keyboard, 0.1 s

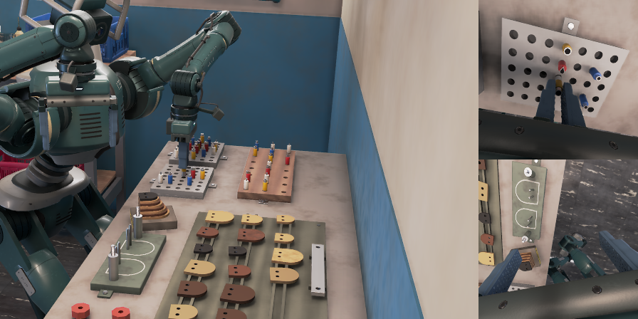R -283 393 1174, 0 100 0, -96 0 -28, 110. L -118 580 1593, -1 100 1, -11 1 -99, 10. Base. Camera 640, 1 33 94, 100 -4 0

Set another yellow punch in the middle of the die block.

L> a1 f1 x3
